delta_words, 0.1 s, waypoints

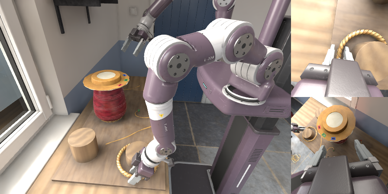R -82 258 882, -48 74 -47, -69 1 72, 94. L -36 587 363, -46 89 4, 7 0 100, 31. Base. Camera 616, 1 53 85, 100 -2 0

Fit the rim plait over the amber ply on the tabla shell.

R right 0 L right 0 tipaway 1 close 31 B500500500
